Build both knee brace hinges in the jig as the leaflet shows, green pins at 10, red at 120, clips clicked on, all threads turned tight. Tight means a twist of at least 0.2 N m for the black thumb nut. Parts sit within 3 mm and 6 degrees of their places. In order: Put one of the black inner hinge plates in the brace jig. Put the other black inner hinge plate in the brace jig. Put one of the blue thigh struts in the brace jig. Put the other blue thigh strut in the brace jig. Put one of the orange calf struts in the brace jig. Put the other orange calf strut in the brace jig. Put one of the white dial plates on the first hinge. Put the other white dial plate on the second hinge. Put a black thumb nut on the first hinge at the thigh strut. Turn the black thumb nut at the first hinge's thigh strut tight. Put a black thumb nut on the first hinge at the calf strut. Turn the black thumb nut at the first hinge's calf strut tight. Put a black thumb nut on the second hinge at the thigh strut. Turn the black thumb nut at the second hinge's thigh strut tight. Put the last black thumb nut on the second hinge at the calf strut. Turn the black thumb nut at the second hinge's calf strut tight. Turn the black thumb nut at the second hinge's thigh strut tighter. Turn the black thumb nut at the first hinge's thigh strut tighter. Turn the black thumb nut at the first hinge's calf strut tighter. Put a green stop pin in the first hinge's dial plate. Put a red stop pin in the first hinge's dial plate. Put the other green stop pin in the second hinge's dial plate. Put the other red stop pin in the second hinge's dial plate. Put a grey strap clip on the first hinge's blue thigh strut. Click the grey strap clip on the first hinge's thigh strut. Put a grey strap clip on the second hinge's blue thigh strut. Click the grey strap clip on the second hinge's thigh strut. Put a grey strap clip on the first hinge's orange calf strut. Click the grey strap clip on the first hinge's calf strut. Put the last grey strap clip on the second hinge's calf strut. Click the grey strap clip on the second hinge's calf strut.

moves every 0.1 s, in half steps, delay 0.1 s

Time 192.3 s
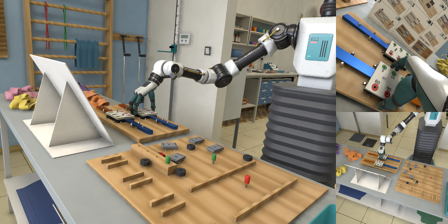C514 R477568522499600497422497437089t515495624i524598626m506599625r490541562l478541555e571526569

R502468500504500499500r500500502l501499503
R502442500508500497500r500500502
R502436500l500500501
R502458502504500499500
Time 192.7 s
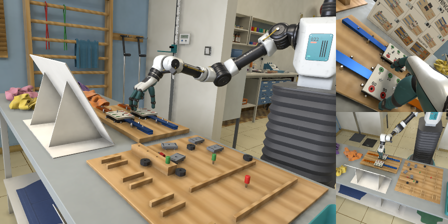C514 R477561522500600499422500437089t515495624i524598626m506599625r490540566l479539559e570525568

R504488501
hold
hold
Ri500501500
